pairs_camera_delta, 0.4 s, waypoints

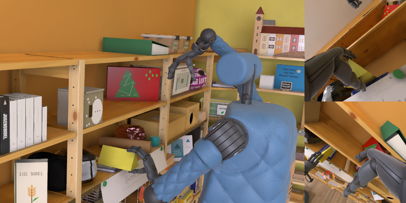R 137 -111 1761, -6 98 16, -91 -12 40, 96, tips 17 -13 122, 29 106 124, 6 107 125, -18 107 121. L -90 260 1692, -91 -12 40, -6 98 17, 88, tips 17 5 124, 28 -99 125, 6 -99 124, -17 -99 121. Camera 594, 6 -98 -17

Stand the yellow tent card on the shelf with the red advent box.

R: position x=+0 y=+0 z=+0 rotation rx=+0.1 ry=+0.0 rz=+0.0 | L: position x=-7 y=-2 z=+3 rotation rx=-0.1 ry=+0.1 rz=+0.0 grip=-1 thumb thumb_x=+0 thumb_y=-2 thumb_z=+0 index index_x=+0 index_y=+1 index_z=+0 middle middle_x=+0 middle_y=+1 middle_z=+0 ring ring_x=+0 ring_y=+0 ring_z=+0
